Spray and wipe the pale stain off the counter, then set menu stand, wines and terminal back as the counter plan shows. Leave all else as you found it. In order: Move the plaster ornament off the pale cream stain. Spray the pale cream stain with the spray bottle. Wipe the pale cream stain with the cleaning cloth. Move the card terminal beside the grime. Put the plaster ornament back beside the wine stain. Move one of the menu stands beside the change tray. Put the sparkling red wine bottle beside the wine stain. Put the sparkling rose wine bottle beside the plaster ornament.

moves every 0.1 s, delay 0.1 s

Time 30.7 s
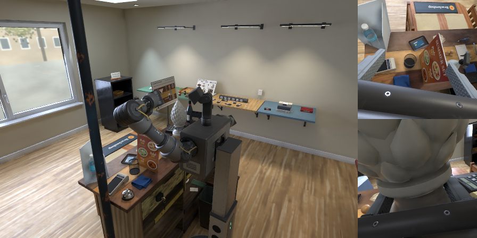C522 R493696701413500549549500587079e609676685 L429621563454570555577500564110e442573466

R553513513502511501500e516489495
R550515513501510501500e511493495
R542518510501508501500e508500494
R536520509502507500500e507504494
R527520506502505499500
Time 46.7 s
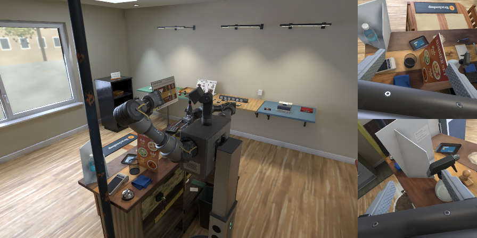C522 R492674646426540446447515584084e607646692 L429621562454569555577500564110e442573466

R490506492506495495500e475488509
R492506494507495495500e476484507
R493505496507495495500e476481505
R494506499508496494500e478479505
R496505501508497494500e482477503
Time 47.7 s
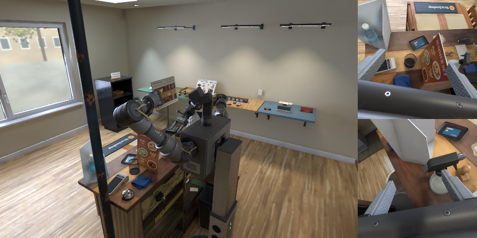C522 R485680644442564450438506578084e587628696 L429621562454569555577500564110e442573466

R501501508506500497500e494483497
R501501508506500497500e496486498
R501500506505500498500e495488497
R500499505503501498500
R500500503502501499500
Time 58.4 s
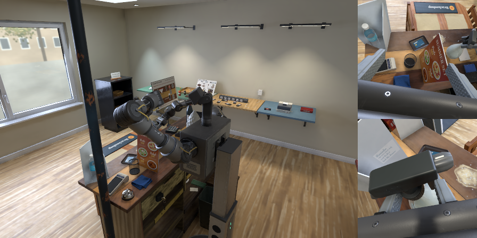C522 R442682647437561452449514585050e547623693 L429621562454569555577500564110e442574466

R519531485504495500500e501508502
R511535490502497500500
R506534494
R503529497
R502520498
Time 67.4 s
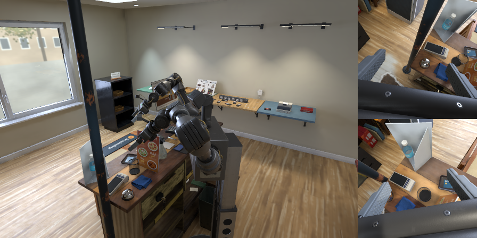C522 R413632591430570486481500598094e485577658 L440621484430569515522500598110e510573415

R503541479500510497500
R503547475500512496500e468491449
R504551473500512496500e465494441
R505552474500512496500e465499437
R506551474500511496500e465506436
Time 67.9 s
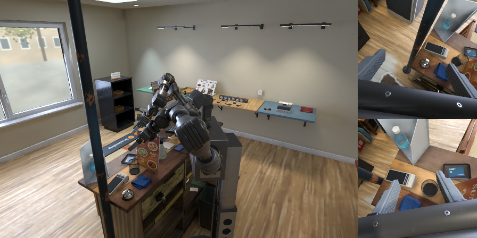C522 R415654580432574498498501600065e472574637 L440621484430570515522500598110e510573415

R507551474500510497500e466512435
R509550474500508498500e469517437
R511550473500505498500e473522438
R513549473500503499500e476526439
R514549473500503499500e480530440
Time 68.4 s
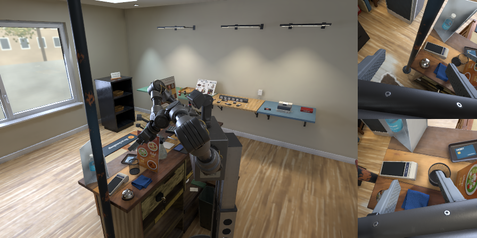C522 R419679568436577507512501599065e456580606 L440621484430570515522500598110e510573415

R516550474500504499500e482534440
R517549476500505498500e487537442
R519549479499506498500e491539445
R520549481499507498500e495541448
R519545483500507498500
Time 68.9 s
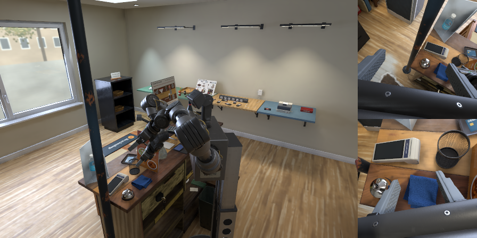C522 R427703556439578512521501598065e449597577 L440621484430570515522500598110e510573415

R516538486500506498500
R512527490500505498500
R508518494
R503508498
R502503500
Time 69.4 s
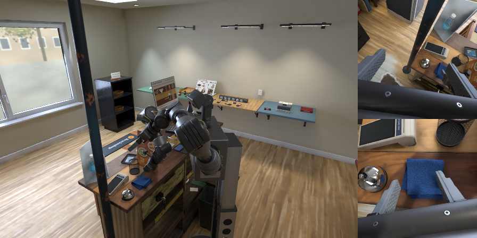C522 R433718550442580517529500596065e448612561 L440621483430569515522500598110e510573415

hold
hold
hold
R499504501500501500500
R497510502
R495519503
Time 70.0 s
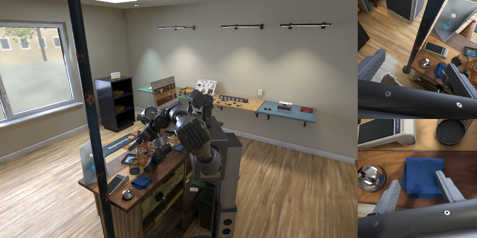C522 R433719550442580518529500596065e448613561 L440621483430569515522500598110e510573415

R494526504500501500500
R493531505
R492532504
R493529503e489534509
R494524503e489530512
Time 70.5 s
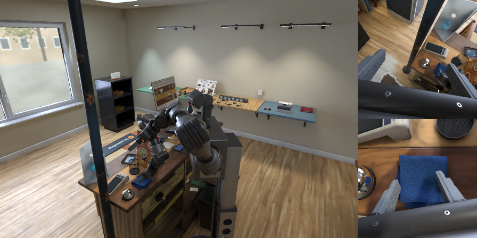C522 R430732552443580518530500595065e445625561 L440621484430569515522500598110e510573415

R496517503e494520507
R497510502e498509502
R499505500
hold
hold
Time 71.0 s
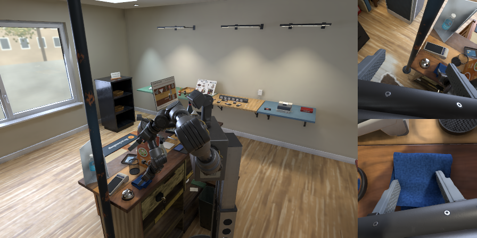C522 R428738553442580518530500595065e442634564 L441621484430569515522500598110e510574415

hold
hold
R500501500500500499490
R500501500500500500490
R500501500500500500490
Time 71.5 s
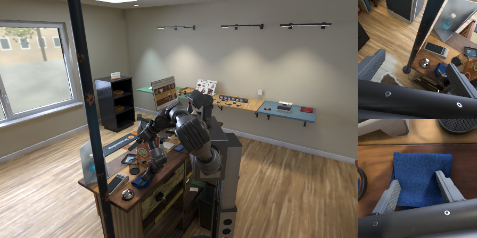C522 R428738553443580518530500595060e442634564 L441621484430569515522500598110e510574415

R501501500500500500490
R500501500500500499490
R500501501500500499490
R500501501500500499490
R501501500500500500490
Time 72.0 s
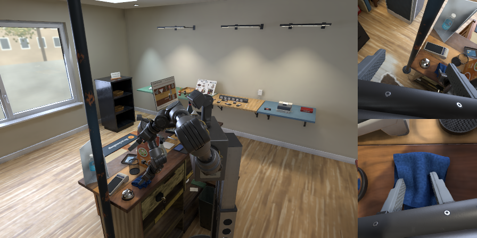C522 R428738553443580518530500595045e442634564 L440621484430569515522500598110e510574415

R501501500500500500490
R501501500500500500490
R500501500500500499490
R500501500500500499490
R500501501500500500490
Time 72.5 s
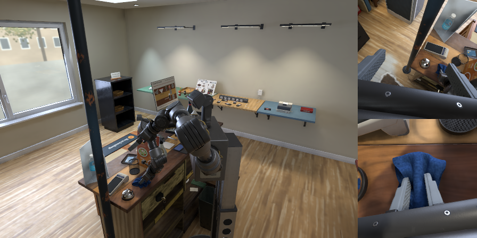C522 R428738553443580518530500595026e442634564 L440621483430569515522500598110e510574415

R500501501500500500490
R501502500500500500492
R501502500500501499491
R501502500500500499494
R500501500500500499494
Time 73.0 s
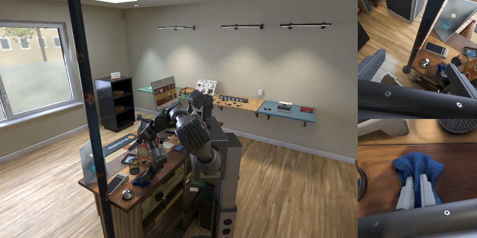C522 R428738553442580519530500595011e442634563 L440621483430569515522500598110e510574415

R500501500500500500495
hold
hold
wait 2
R501499501
R501495501
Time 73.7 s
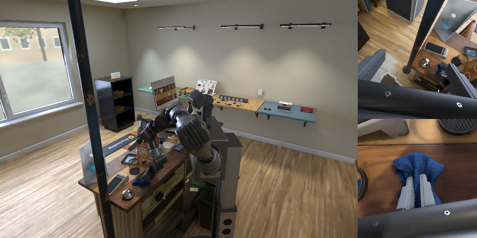C522 R428738553442579519530500595011e442634563 L440621484430569515522500598110e510574415

R500487501
R498479501
R496469504
R493462508
R488455513
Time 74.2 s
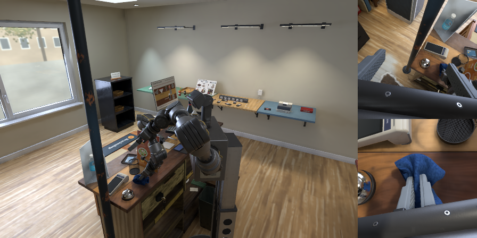C522 R427729554442580518530500595010e442627566 L440621483430569515522500598110e510574415

R484452517e501453534
R481449519e505450538
R480448520e513444535
R480448521e517446537
R481448521e518451540
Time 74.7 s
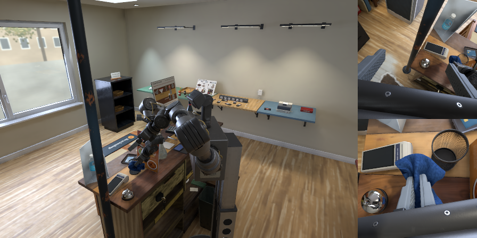C522 R419705562442580518530500595010e444604581 L440621484430570515522500598110e510574415

R481448521
R480448521
R479448521
R479447521
R480448520e523475536
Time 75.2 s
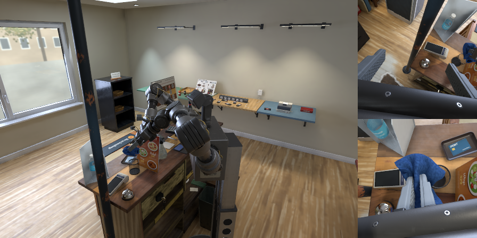C522 R409679572443580518530500595010e453585602 L440621484430569515522500598110e510573415

R480447520500500500500e525477532
R480448520e524480528
R480448521e522483525
R481451522500500500500e519486522
R481457524e514493523
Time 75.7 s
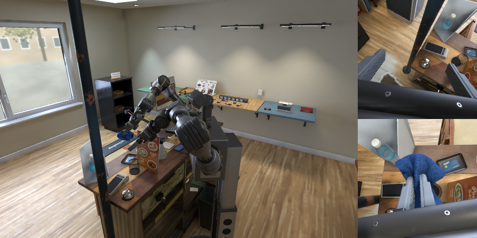C522 R399654582443580518530500595010e464574618 L440621484430569515522500598110e510574415

R483470530500498499500
R486486536500497499500
R489502544499495498500
R492514549499494498500
R493522553499494497500
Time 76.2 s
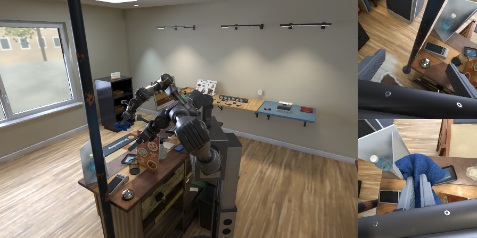C522 R392645599444582515525500597010e468574632 L440621483430569515522500598110e510574415

R494525553500493497500
R494526553500493497500e503536552
R494525552499493497500e505538550
R494525553499493497500e507540546
R494525552500493498500e509537539
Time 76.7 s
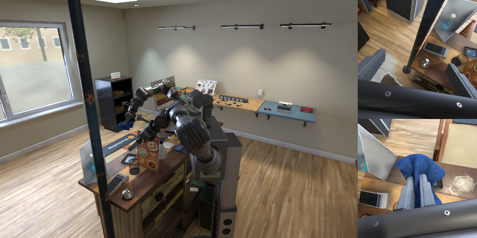C522 R388657625447585507514500599010e470589657 L440621484430569515522500598110e510573415

R496527551500493498500e510536535
R498529548500494498500e510536532
R502533542499495498500e510535528
R507538537e513533526
R513544530500498499500e515537526
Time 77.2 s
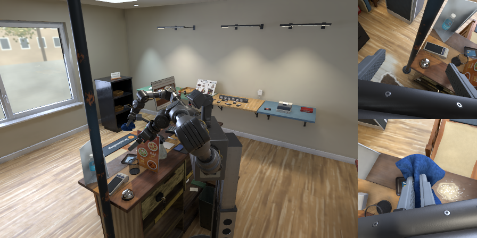C522 R387671648450587502505501600010e475607674 L440621484430569515522500598110e510573415

R518548526
R520551524
R520551523
R520551522e521536519
R520550522e522534517
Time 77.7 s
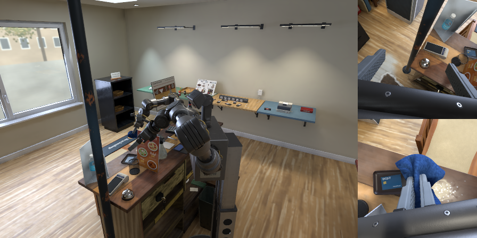C522 R396695661451587502504500600010e483624685 L440621484430569515522500598110e510573415

R520551522e521529514
R519550521
R516548517
R513546514
R508542509
